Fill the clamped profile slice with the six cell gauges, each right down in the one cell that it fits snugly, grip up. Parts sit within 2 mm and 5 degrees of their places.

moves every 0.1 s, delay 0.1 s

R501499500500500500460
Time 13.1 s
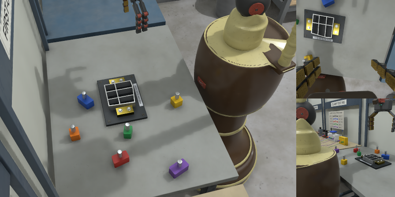C550 R485687509499600500456500590132e571559509

R504501497500500500460
R509504492500500500460
R516510483
R524516474500499500500
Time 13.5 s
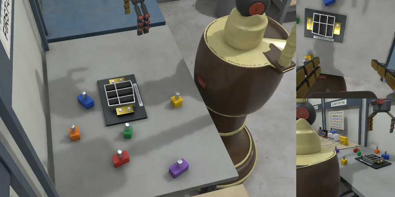C550 R488689505500600500456500590131e572559508

R530522467
R534525463499498500460
R535527462499498500460
R536528462499498500460
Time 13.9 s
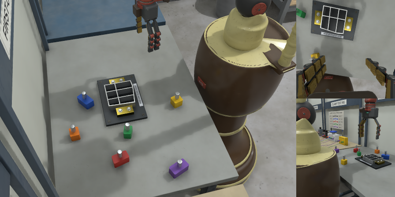C550 R501700490499600501454499589100e575559504

R535529462499498500460
R535530462499498500460
R534531462499498499462
R534532463498498499500
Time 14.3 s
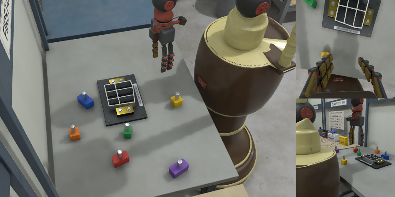C550 R515714473499600502451498587063e574562498

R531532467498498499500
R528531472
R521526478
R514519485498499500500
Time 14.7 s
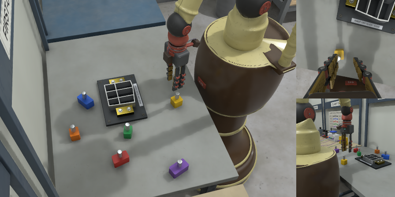C550 R526727460500600502450499587044e569567489

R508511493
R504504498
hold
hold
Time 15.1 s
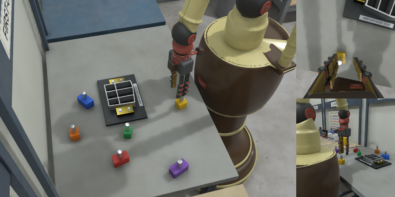C550 R528730458500600500449500586044e567568486

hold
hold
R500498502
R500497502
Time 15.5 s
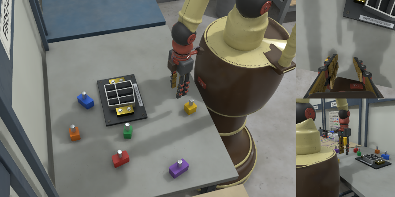C550 R528730458500600500449500586044e567568487

hold
hold
R502499501
R508499496
R516499491
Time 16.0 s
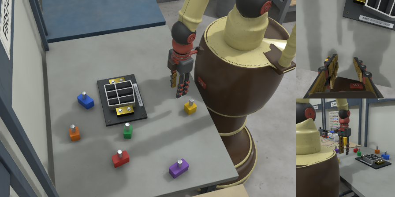C550 R528730458500600500449500586044e568568486

R526500484500499500500
R532503480500498500500
R526515484500498499500
R515526491500499499486
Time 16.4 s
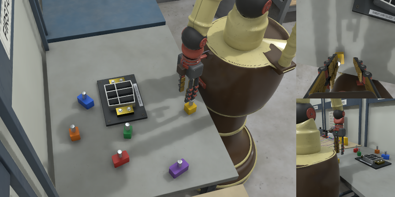C550 R539731451499600501448499585044e571569481

R505528498
R501520501
R501509502
hold
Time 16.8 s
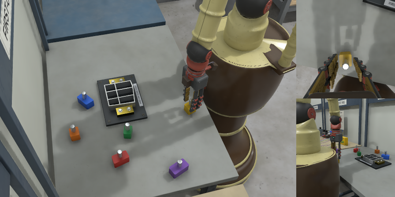C550 R542742449501600501447499585042e566575475

R501498501
R501500501499499500490
R500500501500500500470
R500500501500500500500
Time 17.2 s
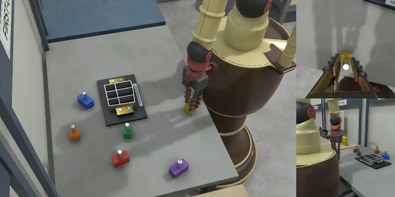C550 R542742449500600500447500585024e566575475

R500499501
hold
hold
hold
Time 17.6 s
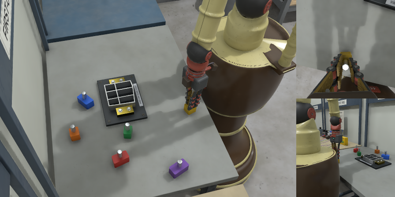C550 R542742449500600500447500585016e566575475

hold
hold
hold
R500490501
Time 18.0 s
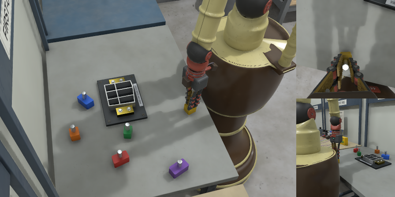C550 R542742449500600500447500585016e566575475

R499479501
R494464502500501500500
R487456504500503500500
R469458506500505500500
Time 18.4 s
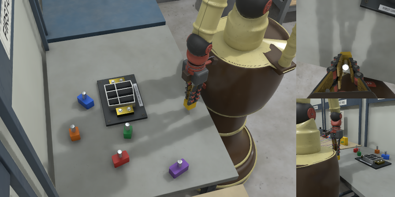C550 R539729450500600500448500586016e573567484

R452468508501507499500
R440481509501507499500
R436491510501507500500
R437497512501507501500
